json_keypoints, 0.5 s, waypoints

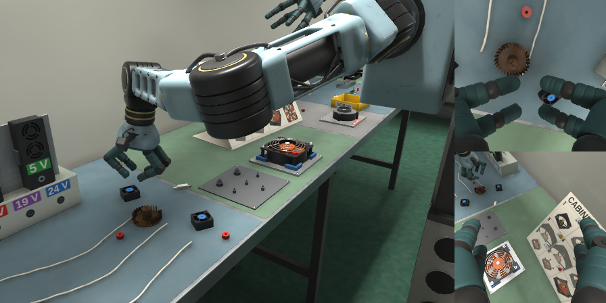R 433 -146 387, 50 63 -60, 82 -56 9, 112, tips 19 -66 131, 19 66 131, -19 66 131, -19 -66 131. L 481 398 95, 12 8 -99, 90 41 15, 18, tips 19 17 109, 19 -17 109, -19 -17 109, -19 17 109. Base. Camera -95 859 462, 54 -75 -39, -81 -58 0
{"right": {"points": [373.2, -221.2, 459.0, 378.7, -108.6, 381.3, 486.8, -183.0, 392.8], "thumb": [18.6, -65.9, 131.2], "index": [18.6, 65.7, 131.2], "middle": [-18.6, 65.7, 131.2], "ring": [-18.6, -65.7, 131.2]}, "left": {"points": [465.7, 388.5, 213.7, 497.9, 405.9, 97.8, 463.6, 390.1, 92.2], "thumb": [18.6, 17.0, 109.0], "index": [18.6, -17.4, 109.0], "middle": [-18.6, -17.1, 108.7], "ring": [-18.6, 17.1, 108.7]}, "base": [0.0, 0.0, 0.000]}

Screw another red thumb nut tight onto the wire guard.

{"right": {"points": [373.0, -220.8, 459.0, 378.5, -108.2, 381.4, 486.6, -182.6, 392.9]}, "left": {"points": [451.4, 477.7, 164.7, 474.4, 489.4, 45.9, 458.5, 454.6, 45.6], "index": [18.6, -17.5, 108.9], "middle": [-18.6, -17.2, 108.5], "ring": [-18.6, 17.1, 108.6]}}
